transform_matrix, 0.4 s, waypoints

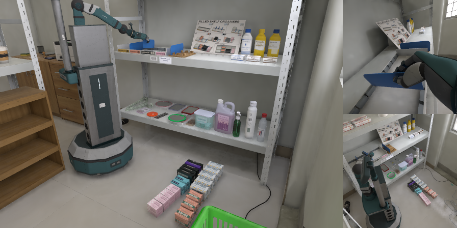R -54 -517 1040, 37 -74 -57, -90 -43 -3, 0, tips 15 37 124, 24 50 125, 6 51 125. Base. Camera -1817 621 1253, 72 -57 -40, -63 -78 -1
matrix: 0.218 -0.904 0.368 -0.054 -0.523 -0.427 -0.738 -0.517 0.824 -0.031 -0.566 1.040; gripper: 0.000; thumb: 0.015 0.037 0.124; index: 0.024 0.050 0.125; middle: 0.006 0.051 0.125
base: 0.000 0.000 0.000

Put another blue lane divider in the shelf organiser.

matrix: 0.206 -0.898 0.389 -0.043 -0.530 -0.436 -0.727 -0.513 0.823 -0.056 -0.566 1.031; thumb: 0.016 0.047 0.120; index: 0.022 0.045 0.123; middle: 0.005 0.046 0.122
base: 0.000 0.000 0.001
